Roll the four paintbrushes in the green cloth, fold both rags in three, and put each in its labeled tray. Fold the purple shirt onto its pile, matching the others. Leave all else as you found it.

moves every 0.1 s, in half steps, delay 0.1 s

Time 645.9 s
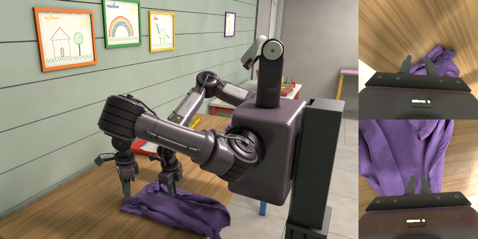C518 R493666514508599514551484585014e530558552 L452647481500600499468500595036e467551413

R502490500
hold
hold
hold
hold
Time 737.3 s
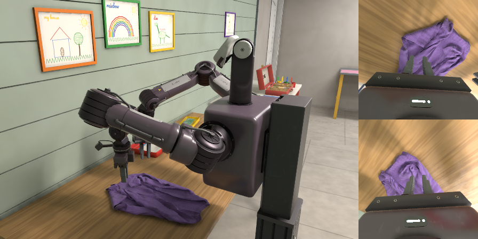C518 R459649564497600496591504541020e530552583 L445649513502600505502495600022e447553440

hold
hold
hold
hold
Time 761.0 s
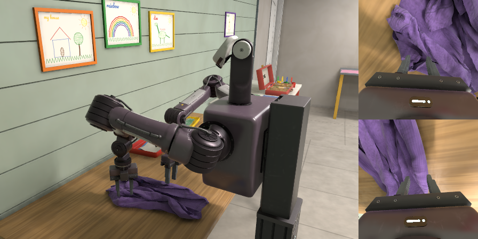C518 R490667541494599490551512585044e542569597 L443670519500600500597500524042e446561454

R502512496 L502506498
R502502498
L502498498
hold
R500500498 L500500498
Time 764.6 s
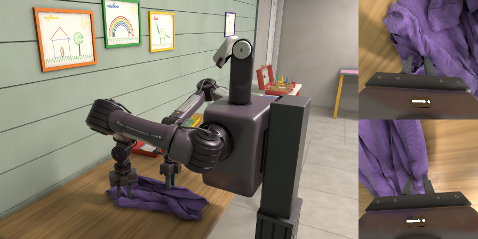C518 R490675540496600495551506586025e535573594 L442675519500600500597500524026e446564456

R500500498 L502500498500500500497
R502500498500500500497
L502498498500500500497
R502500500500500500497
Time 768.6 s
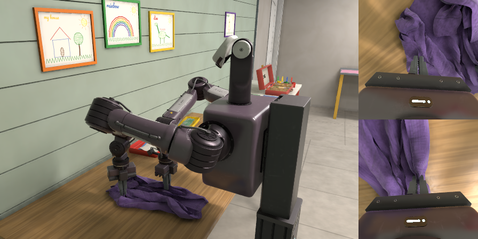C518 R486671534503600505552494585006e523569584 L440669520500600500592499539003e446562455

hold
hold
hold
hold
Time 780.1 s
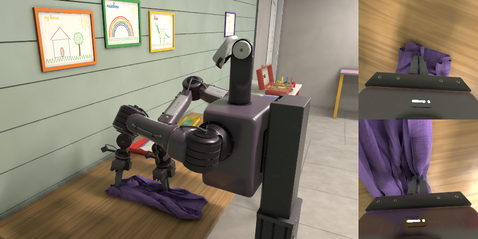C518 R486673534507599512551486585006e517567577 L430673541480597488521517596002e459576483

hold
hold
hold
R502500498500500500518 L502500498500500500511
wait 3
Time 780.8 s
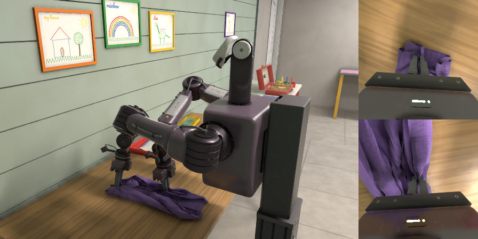C518 R486673533507599512551486585006e517568577 L430673541480597487521517596013e459576484

hold
hold
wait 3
R500482498498500502500 L502496502504500496500
R498464496494500504500 L504494508510500494500
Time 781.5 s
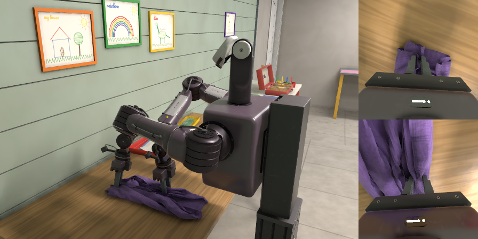C518 R486674533507599512551486585024e517568577 L429673541480597487521517596013e459576484

R498458498490508506500 L506492512514500491500
R498460504488514508500 L507490514516500491500
R496462510488516508500 L502482510516496491500
R496466510488518508500e539486531 L500472504516492491500
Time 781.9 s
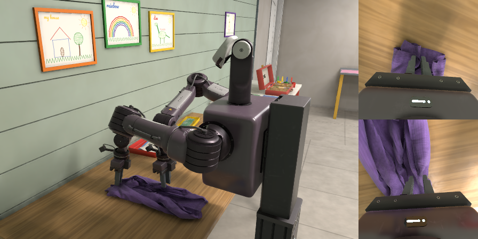C518 R485666534503600505556494583024e523564583 L430671544486599497522507597013e455575479

R494472510490520506500 L500464498514488491500
R490476512492520504500 L500462492512486492500
R486484513494522504500 L498468490510484494500
R482492513494522502500 L496476490508484496500
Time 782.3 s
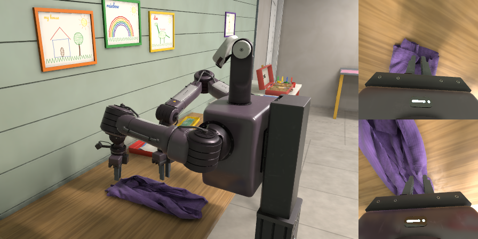C518 R483659537498600497568503574024e531562589 L430664545492599506514495599013e451572471

R480496513496522502500 L496486490506482496500
R479494515496524502500 L496490488504480496500
R481492515496524502500 L496494488502480496500
R481494515496522502500 L496492488502482496500
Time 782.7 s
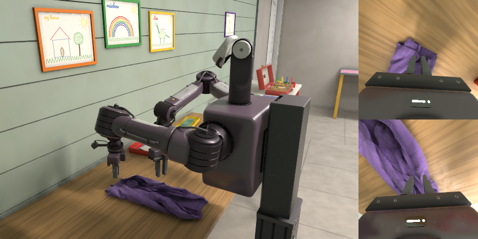C518 R479658540496600494579507560024e533563591 L429661543494599510500490600013e448572466

R481494515496522500500 L496492490504482496500
R481494515498522500500 L496492488504480496500
R481494515498522502500 L496494488504480496500
R481494515496524502500 L496492488504482496500
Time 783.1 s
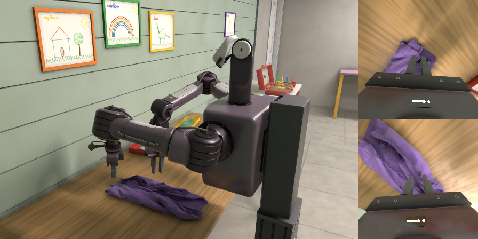C518 R474657543494600492589509546024e534564592 L427659541495599511484488598013e446572462

R481494515496524502500 L496492488504482496500
R481492515496522502500 L496492490504480496500
R479492515496522502500 L496494490502480496500
R479494515496522502500 L496494488502482496500
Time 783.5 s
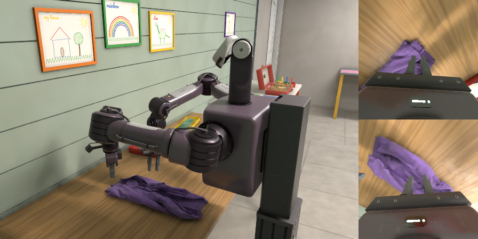C518 R469655547491599491595511529024e535566593 L426658539497599514470486594013e445573459

R481494515496522502500 L496492488504482496500
R481494515498524502500 L496492490504480496500
R478496513498524502500e492500494 L496492490504480496500e498498492
R474498511496522500500 L496492490504480496500
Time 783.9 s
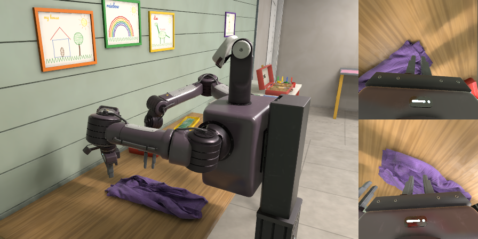C518 R464654550488599490599513511024e535567593 L424657537498599515456485588013e444574455

R472500509498522500500 L496494490502482496500
R470502507498522500500 L498496490502482496500
R468502509498524500500 L500498494502480496500
R468502507498524498500 L500498496500480496500
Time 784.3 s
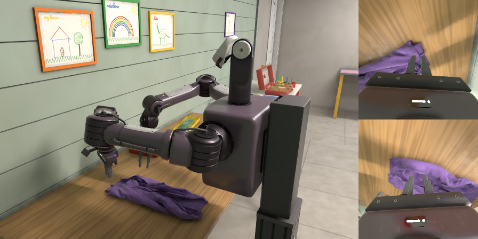C518 R458655553486599490599513494024e532568591 L423656535499598517443485581013e443574452

R470504507498522498500 L502500496500480496500e502496508
R468504507498522500500 L502500496500480496500
R468502509498524500500 L500498496500482496500e502494506
R468502509498524500500 L500500496502482496500
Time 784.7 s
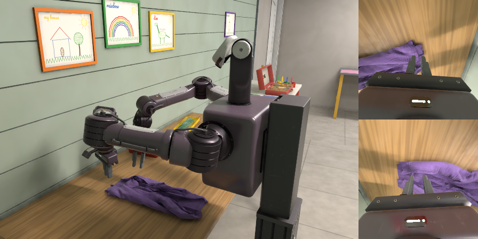C518 R450656555486599490596511476024e527569588 L423656534499599517431487571013e443573452

R470502507498522500500 L502500496502480496500
R470502507498522500500 L502500496500480494500
R472502507498520500500 L502500496500482496500
R476502507498518500500 L502500498500484496500
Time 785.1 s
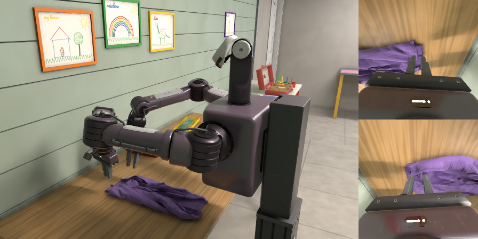C518 R443656557485598491591510459024e523571585 L422656534500598518420489560013e443574451

R480502505498516500500 L500498498500488496500
R486500505498512500500 L500498498500492498500
hold
R500498500 L504498498500498500500
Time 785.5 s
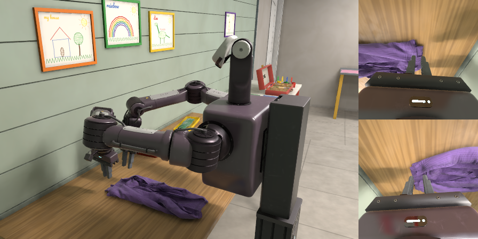C518 R438657558485598491585509449024e520573582 L422656533501598518415492552013e443574451

hold
hold
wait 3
L504498500
hold
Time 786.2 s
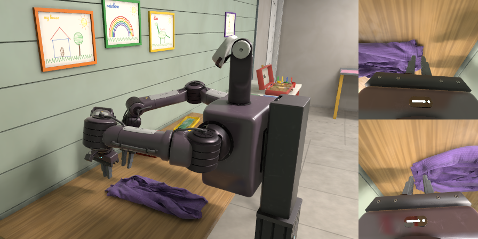C518 R438657558484598491585509448024e520573581 L422656533501598518414492551013e443575451

hold
hold
R500510500498500498526 L502510500500500498540
R498522502496500494500 L500522502498500494500
R494532502496500492500 L500534502494500492500
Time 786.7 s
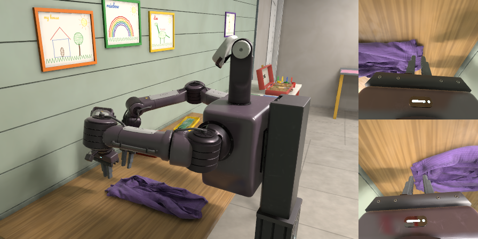C518 R438658558485598491585508448024e519574581 L422657533501598518414492551013e443575451

R492538502496500490500 L502540502494502490500
R494540502494500490500 L502540502494502490500
R496540502494500490500 L500540500494500490500
R498538502496500492500 L502536500496500492500
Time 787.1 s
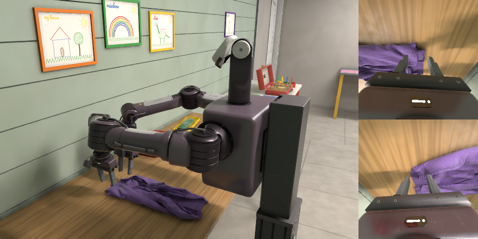C518 R435666559492599486586500448050e513579575 L422666534509599513414501552053e444579458

R498534502496500494500 L502532500496500494500
R502526502496500494500 L502526498496500494500
R502518500498500496500 L504520498
hold
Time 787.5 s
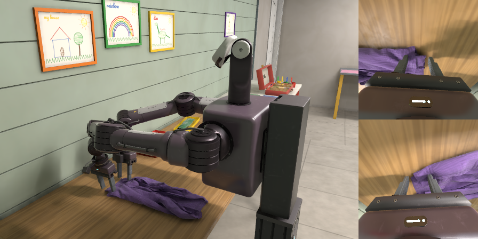C518 R434674560498598483585492448050e508584566 L422673534515598509415508552053e447584465

L502500498500500500500
R506500500
R506500500500500500500
L504500498
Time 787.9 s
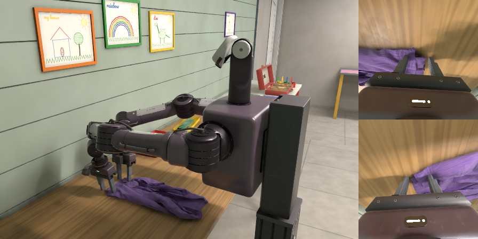C518 R434675560499598482585492449050e507585565 L422674534515598509415508552053e447585466

R504500498
hold
hold
hold
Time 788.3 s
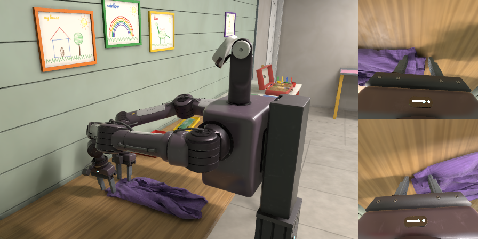C518 R434675560499598482585491449050e507585564 L422675534515598509415508552053e447585466

R506502498 L504502498
R506504498 L504504498
R504506498 L504506498
L504506500
L504506500
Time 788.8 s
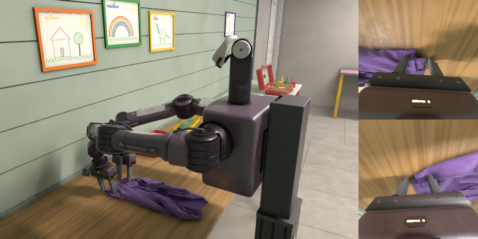C518 R434676560499598482585491449050e507586564 L422675534515598509415508552053e447585466

R506506498 L504506498
hold
hold
hold
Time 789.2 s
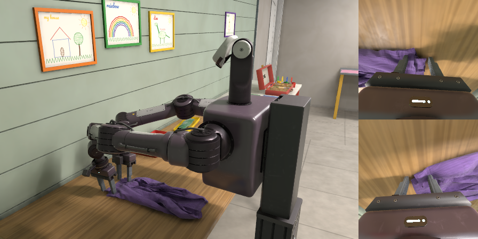C518 R434676559499598482585491449050e507586563 L422676535515598509415508552053e448585467

R504506498500500500497 L504504498500500500497
L504504498500500500496
hold
R504504498 L504504500500498500497
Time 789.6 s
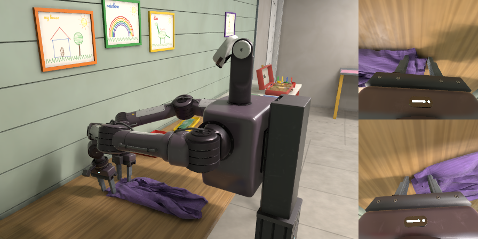C518 R434676559500598482585491449047e506586563 L422676534516598509415509552050e448585467

R504504498500500502497
L502506500500500502497
R504504500500500502497
L502506500500500500497
